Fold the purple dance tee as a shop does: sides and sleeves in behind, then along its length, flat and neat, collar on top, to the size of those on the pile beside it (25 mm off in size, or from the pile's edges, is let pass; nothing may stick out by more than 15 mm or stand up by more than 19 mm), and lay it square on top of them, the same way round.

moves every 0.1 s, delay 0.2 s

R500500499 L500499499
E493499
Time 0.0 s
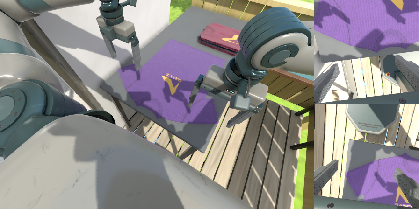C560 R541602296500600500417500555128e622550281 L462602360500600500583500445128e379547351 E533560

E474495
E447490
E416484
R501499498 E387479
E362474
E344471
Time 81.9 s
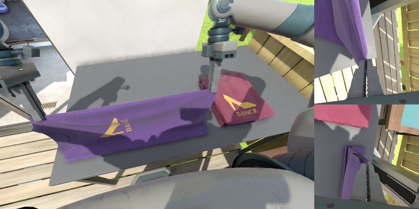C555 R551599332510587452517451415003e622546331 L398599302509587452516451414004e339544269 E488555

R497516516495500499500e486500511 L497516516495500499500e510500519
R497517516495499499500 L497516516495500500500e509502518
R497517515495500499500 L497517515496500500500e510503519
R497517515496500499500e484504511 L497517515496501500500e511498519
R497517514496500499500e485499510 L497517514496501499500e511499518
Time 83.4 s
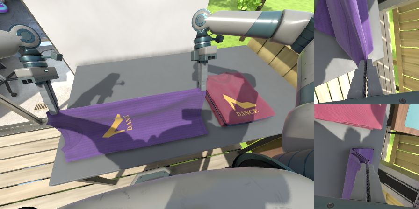C555 R549611344512580441516440421003e612547338 L396611314511580441514440421004e346544281 E488555

hold
hold
hold
L500499499499500500500
hold
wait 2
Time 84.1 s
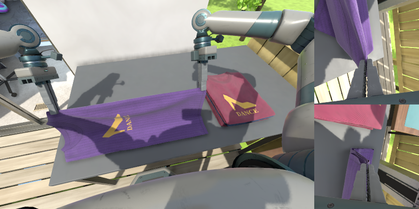C555 R549611344512580441516440421003e612547338 L396611314511580441514440421004e346544281 E488555

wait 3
R500505504498500500500 L498506504499499500500
R499511510496501499500 L497512509497499500500
R498517514495501499500 L496517513496499500500
R497520515495500499500 L496519515495500499500e513508520
R497520514496500499500e482505510 L497520514496500499500e514503520
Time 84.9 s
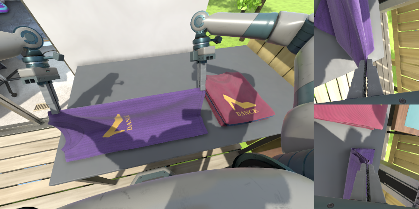C555 R548615347512578438515437424003e609549340 L395615317512578439515438423004e348546284 E488555

R497519513497500499500e480500511 L497519513496500499500e515502520
R498519513497500499500e480500510 L497519513497500500500
R498519513497500499500e482508509 L497519513497500500500
R498519513497500499500e482512509 L497519513497500500500
R498519513497500499500 L497519512497500500500
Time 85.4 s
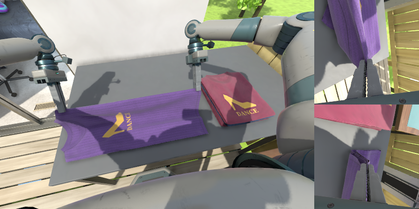C555 R547624354513573433514432428003e601551344 L394624324513573433514432428004e354549292 E488555

R497519512 L498519512497500500500
R497519511498500500500 L497519511
R497517511 L497518511499500500500
R498518511499500500500 L497517511499500500500
R498517511 L498517511
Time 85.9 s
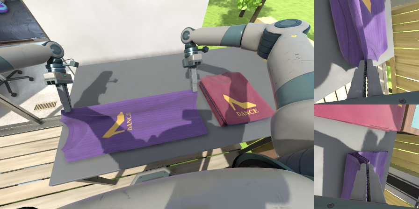C555 R546632359513571430513429431003e594557347 L392632329514571431514429431004e359555299 E488555

R498517511 L498517511
R499516510 L498516510
R498515510 L498516510
R499515509 L498515509
R498514510 L498514509
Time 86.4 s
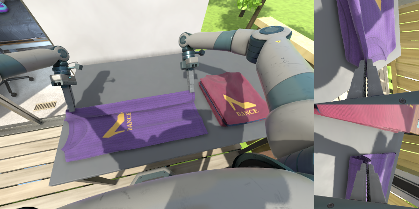C555 R545639364513570430513429431003e588563349 L391639334514570430514429431004e365561303 E488555

R498513509 L498513509
R498512509e484508504 L498512509
R498511508e483506504 L498510509e514507512
R498509509 L498509508
R499507508 L498508508
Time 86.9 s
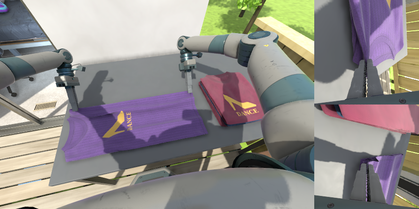C555 R544645368513570430513429431003e582566351 L391644338514570430514429431004e370565307 E488555

R499507508 L499507508501501500500
R499506507 L499506507
R498505507 L499504507
R499503504 L499503504
hold
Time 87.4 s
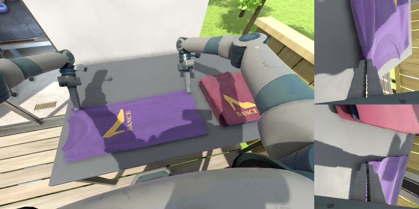C555 R543648372513570430513429431003e577569352 L390648342513571430514429431004e374567310 E488555

hold
hold
hold
hold
R500499500500500500517 L500499500500500500516
L500498500
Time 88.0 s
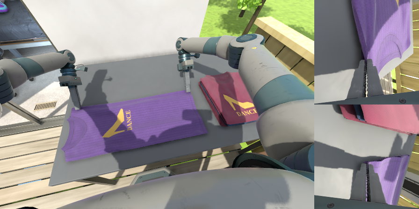C555 R543648372513571430513429431003e576569352 L390648343513571431514429431004e375568311 E488555

R499497502 L500497502
R499495505 L499496505
R498493508 L498494508
R498492511500500500504 L498492511500500500504
R497490512 L498490512
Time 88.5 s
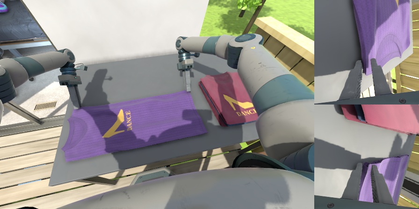C555 R543647375513571430513429431024e574569352 L389647345513571430514429431024e377568312 E488555

R497488513500500500506 L498487513500500500506
R497485512 L498485512
R498482511500499500506 L498481511500500500506
R499479507 L499479507e512489508
R500478503 L499478503e506485505
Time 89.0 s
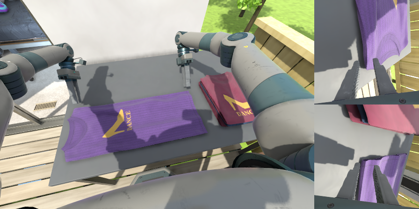C555 R542642380513570430513429431036e567568353 L388642350514570430514429431036e383568316 E488555

R501483500 L500483500e503487504
hold
hold
hold
hold
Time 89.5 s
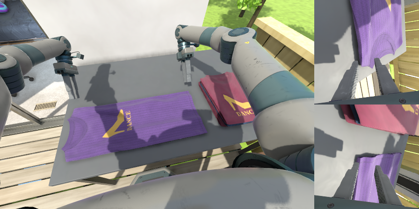C555 R542636381513570430514429431036e567565354 L388636351514570430514429431036e384563317 E488555

hold
R500499498
R500499497
hold
R500499498 L501499498
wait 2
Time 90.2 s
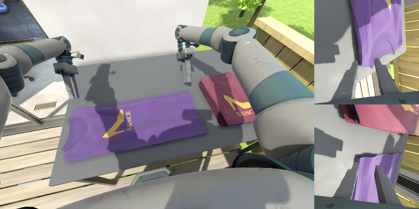C555 R542636381513570430514429431036e568565354 L388636351514570430514429431036e384563317 E488555

hold
R496497497501499500500e497494501 L506497495501498501500
R492494495502497501500e499490502 L511495492501496502500
R487491493502494503500e499485501 L517492488502494503500
R484489492503493504500e501486501 L521490486502493503503
R481489491503492504500 L526488484503492504500
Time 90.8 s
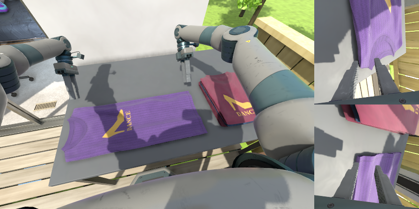C555 R540635380514571431516430430036e568561354 L390635350514571431517430431036e379560314 E488555

R479489490503491505503e497486502 L529488482503490504500
R477489489503490505500 L531487481504489505500
R475488488504489506500 L533487479504488505500
R473487488504488506500 L535487478504487505500
R472487487504487507500 L538488478504486506503e483480483
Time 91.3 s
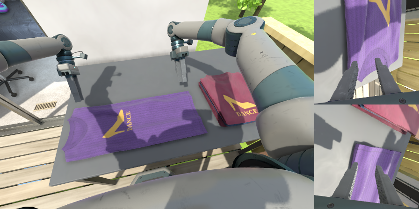C555 R531631377519575437530434431039e568555354 L402631343518576437530435430039e368551306 E488555

R471488488504486507500e491487501 L539488477504485506500e486479485
R470489487505485507503e490487501 L540489477504485507500
R469490487505485507500e488488501 L540489476504484507500
R469491487505485508500e488488501 L541491475505484507500
R468493487505484508500e489492500 L541492475505484507500
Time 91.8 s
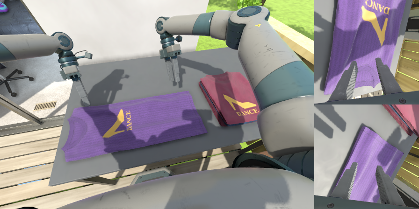C555 R519625372523581447550443435042e566549354 L418626333522582446551444435042e361542300 E488555

R468494487505483509503e489492500 L541494476505483507503
R468496487506483509500e487494501 L541495477505483507500
R469498487506483509500e487494501 L540497477506483508503
R469500488506483508500e487495500 L539499477506483508500
R469501488505483509503 L538501477506482508500
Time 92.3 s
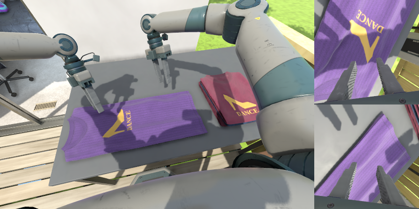C555 R505623367524588460571455446045e561545355 L435623323524588459571456446047e361533297 E488555

R470503488505483509500 L536503478505482508500
R471504489505483509500 L535504479505482508503
R472507489506483508500 L534506480505483508500
R473508490506484508500 L533507481505483507500
R474510490506484509500e491501500 L531509481505483507500
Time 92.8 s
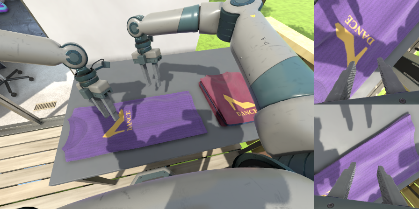C555 R490625362522594474589470465048e555545355 L452625313520595474589472465050e368524301 E488555

R475511491505484508504 L529510482505483507500
R477512491505484508500 L527512483505484508500
R478512492505485508500 L525513484505485507504
R479513492505486508500 L523514485505485507500
R481514493504486507500 L522514486505486506500
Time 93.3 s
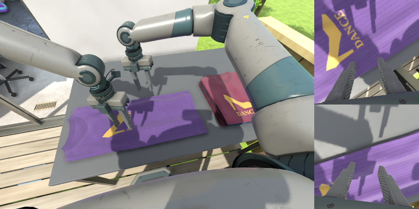C555 R479629358515598487598483486052e551546355 L464629306514598486598484486054e385516310 E488555

R482515493504487506500 L520514488504487506500e546497521
R483515494504487506503 L518515488504487506500
R485515495504488506500 L515514490504488506500
R487514495504490506500 L514514490504489505503
R488512496503491505500 L512513492503490504500
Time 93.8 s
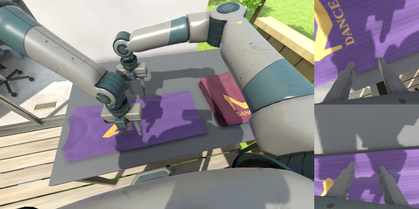C555 R472636356508600494600492504055e549550355 L472635301507600494600493504054e405515319 E488555

R490511495503492504500 L510512493503491504500
R491510496502493504500 L509510494502493504500
R493508497502494503500 L507508494502495503500
R496505498 L505505496
R498502499501498501500 L502502498501498500500
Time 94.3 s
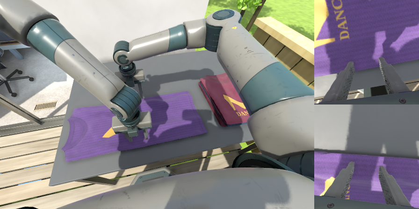C555 R467641355502600499599498516055e548554355 L477641298501600499599499517057e417520324 E488555

hold
L500500499
hold
hold
hold
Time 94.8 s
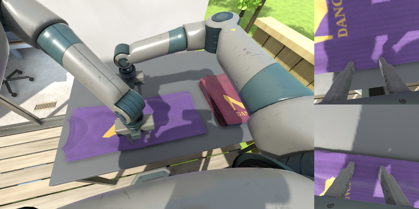C555 R466642355501600500598499519055e548554355 L477642297500600500598500519057e417521324 E488555

hold
L499500500
R500499500
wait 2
L500500499500500501500
R500500499
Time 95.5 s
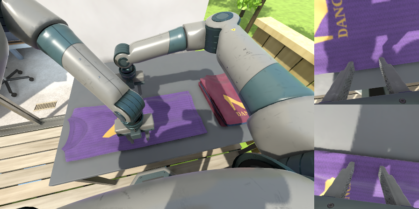C555 R466642355501600500598499519055e548554355 L477642297500600500598500519057e417521324 E488555

R500503499 L501503499
R500509499 L501508499
R500514499 L500513499
R500517499 L500515499
R500516499 L500515499
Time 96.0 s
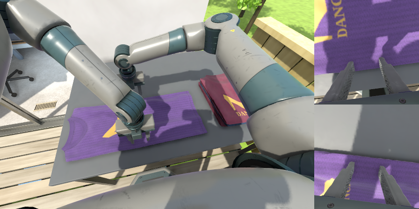C555 R466645355501600500598499519055e548556355 L477645298499600500598501519057e418523325 E488555

R500514499 L500514499
R500512499 L500512499
R501511499 L500510499
R501509500 L500508499
R500507500 L500506500500500500497
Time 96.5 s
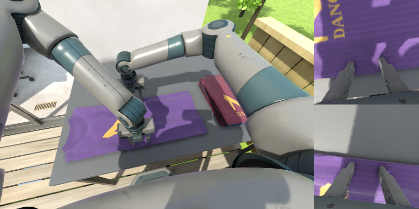C555 R466651355501600500598499519055e547560355 L477650297500600500598501519057e419530327 E488555

L500504499500500500496
R500503499 L500503499
L500502499500500500503
R501502499
hold
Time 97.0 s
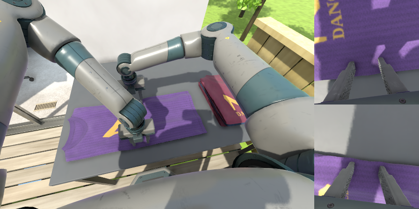C555 R466652355501600500598499519055e547561355 L477652298499600500598501519054e419531328 E488555

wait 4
R500503499
hold
hold
R501502499
hold
hold
hold
R500502499500500500495 L500501499500500500495
hold
R500503499 L500502500500500500497
hold
hold
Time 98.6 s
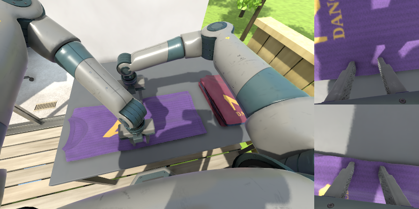C555 R466652355500600500598500519054e547561355 L477652298500600500598500519048e419531328 E488555

R501502499500500500497
hold
R501503499
R501503499500500500496 L499501499500500500496
L499502499
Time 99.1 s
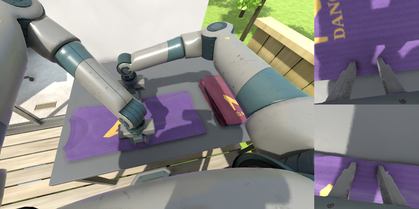C555 R466652355500600500598500519048e547561355 L477652298500600500598500519048e419531328 E488555

hold
L500502499
R501502499500500500494 L500502499500500500494
R501503499
R500503499500500500493 L500502499500500500494
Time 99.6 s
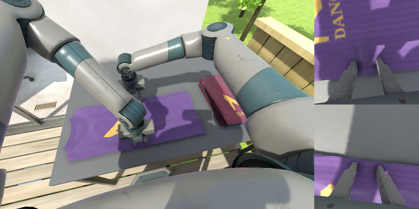C555 R466652355500600500598500519038e547561355 L477652298500600500598500519038e418531328 E488555

hold
L500502499500500500497
hold
R501502499500500499494 L500502499500500500496
hold
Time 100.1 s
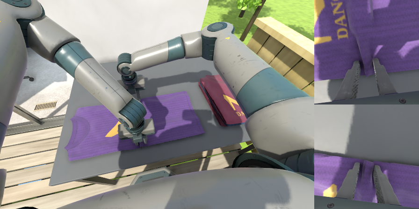C555 R466652355500600500598500519032e547561355 L477652298500600500598500519030e418532328 E488555

R501503499500500500493 L500502499500500500493
hold
R501503499501500500494 L500502499500500500494
hold
R501503499500500499494 L500502499500500500494
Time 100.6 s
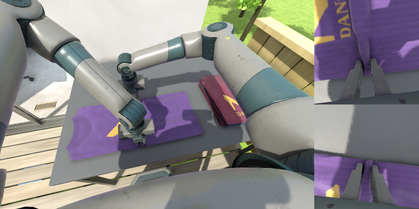C555 R466652355500600500598500519015e547561355 L477652298500600500598500519015e419531328 E488555

hold
R501503499500500500495 L500502500500500500495
R501503499500500500495 L500502500500500500495
hold
hold
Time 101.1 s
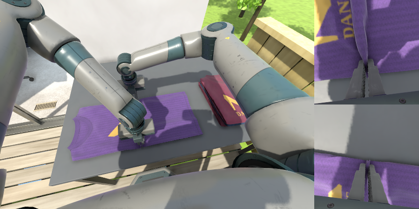C555 R466652355500600501598500519008e547561355 L477652298499600500598501519007e419531328 E488555

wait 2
R501500499 L501500499
R501497499 L501497499
R501493499 L501493499
R501490499 L500489499
R500487499 L500486499
R500485499 L500485499
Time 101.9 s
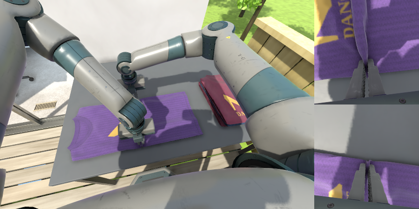C555 R466650355500600500598500519007e548560355 L477650297500600500598500519007e418530327 E488555

R500483499 L500484499
R500481499 L500482499
R500480499 L500481499
R500479499 L500479499e497478492
R500478499 L501478499e496477492
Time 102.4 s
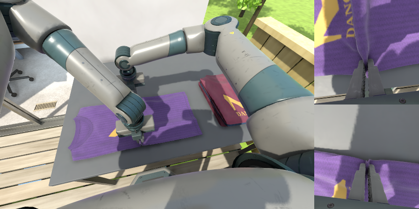C555 R466642355500600500598500519007e548556355 L477642297500600500598500519007e417523325 E488555

R500477499 L501477499e496477491
R500476499 L500477499500501500500e493478491
R500476499 L500477498e494478490
R500475499 L500476499e492478490
R500474499 L501475498e494478489
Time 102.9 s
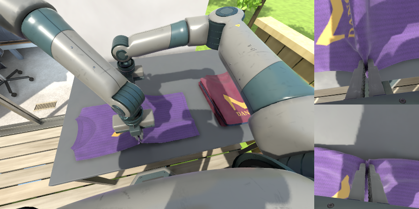C555 R466632355500600500598500519007e549550355 L477632297500600500598500519007e415513321 E488555

R500474499 L501474499e492478488
R500475499 L500474499e492479487
R500474499 L500475499e491481488
R500474499 L500475499e491481488
R500474499 L500475499e489482488
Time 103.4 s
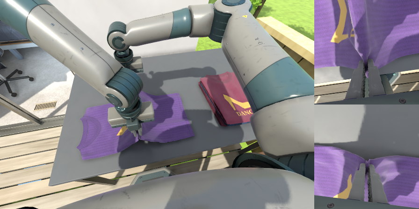C555 R466622355500600500598500519007e550543355 L477622297500600500598500519007e412503316 E488555

R500475499 L500475499e490483487
R500476499 L501476499e490484488
R500476499 L501477499e490486489
R500477499 L501477499e491487489
R500478499 L500478499500500500500e491488489
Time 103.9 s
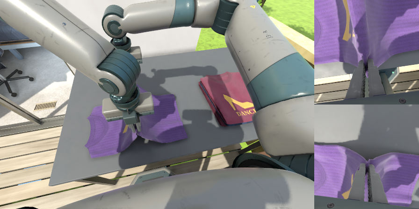C555 R466611355500600500598500519007e550537354 L477611297500600500598500519007e409496310 E488555

R501479499 L500479499e491489489
R500480499 L500481499e491490490
R500481499 L500482498e492492491
R500483499 L500484498e493493492
R500484499 L500485499e494494493
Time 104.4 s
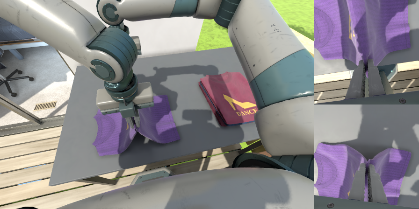C555 R466602355500600500598500519007e550532353 L477602297500600500598500519007e405491306 E488555

R501487499 L501487499e494494494
R500489499 L501489499e495495495
R500491499 L501491499e496497497
R500493499 L500494499e497498498
Le498499499
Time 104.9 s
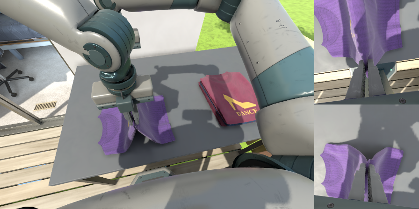C555 R466597355500600500598500519007e550529353 L477597297500600500598500519007e404488303 E488555

hold
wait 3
L501499499
R500497499e500496500 L501496499e499498500
R500492499e500491500 L501492499e498493500
R500485499e500485500 L500485499e498486500
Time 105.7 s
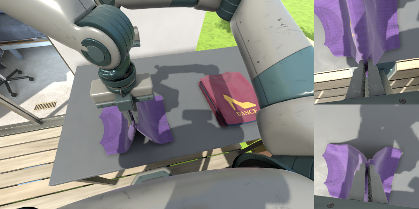C555 R466596355500600500598500519007e550529352 L477596297500600500598500519007e403488302 E488555

R500478499e500480500 L500479499e498480500
R500473499e500476500 L500473499e497476499
R501470499e500474500 L500471499e497475498
R501472499e500475500 L500472499e497475499
R500474499e500476500 L500474498e498476500
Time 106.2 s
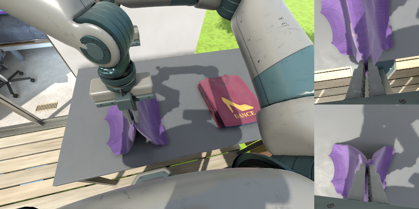C555 R466595355500600500598500519007e550528352 L477595297500600500598500519007e403489302 E488555

R500475499e499476500 L501475498e499476500
R500475499e499477500 L501476499e499477500
R501476499e500477500 L501476499e499477500
R501476498e500478500 L500477499e498478501
R501477499e500478500 L500477499e498477501
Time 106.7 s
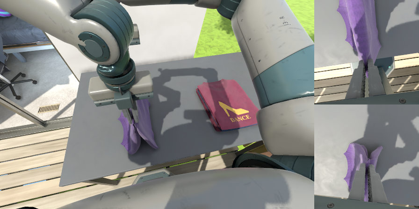C555 R466594355500600500598500519007e550527352 L477594297500600500598500519007e403487301 E488555

R500477499e499478501 L500477499e499477501
R500477499e499477501 L500477499e499477501
R500475499e499476500 L500475499e499476501
R500474499e500475500 L501474498e499475500
R500474499e500476500 L501475498e499476500
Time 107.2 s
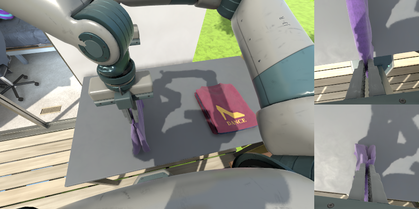C555 R466595355500600500598500519007e550528352 L477594297500600500598500519007e403489301 E488555

R500477498e500478500 L501477499e499478501
R501477498e500478500 L500478499e499478501
R500476499e500477500 L500477499e498477501
R500476499e500477500 L500476499e499476501
R500475499e500476500 L500475499e499476501
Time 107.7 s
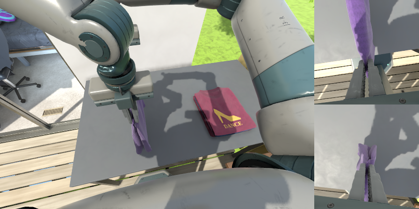C555 R466595355500600500598500519007e550528352 L477595297500600500598500519007e403488301 E488555

R501475498e500476501 L500476499e499476501
R501478499e500477501 L501478498e500477502
R501483499e500482501 L501484498e501481503
R500491499e499489501 L501490499e500488503
L500496499e499495502
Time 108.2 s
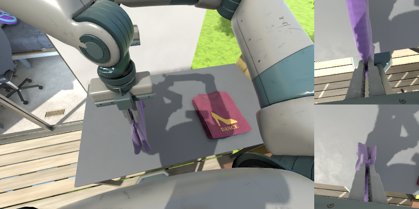C555 R466596355500600500598500519007e550528352 L477596297500600500598500519007e403489302 E488555

Le498499500
R500498499
hold
hold
hold
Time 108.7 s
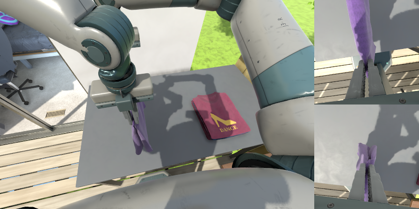C555 R466596355500600500598500519007e550528352 L477596297500600500598500519007e404488302 E488555

hold
hold
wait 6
B500498494
B500495484
B500492471
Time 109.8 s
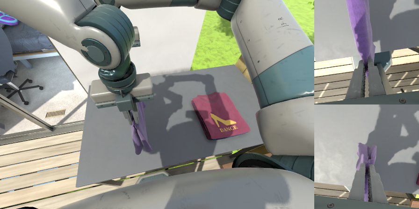C555 R466596355500600500598499519007e551528352 L477596297500600500598500519007e404488302 E488555

B500489459
B499485448
B499482439
B499480431
B499479425
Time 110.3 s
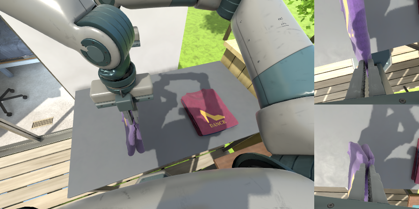C555 R466596355501600500598499519007e555528351 L478596297500600500598500519007e407488305 E488555

B499479422
B499478420
B498478421
B498479424
B499481430
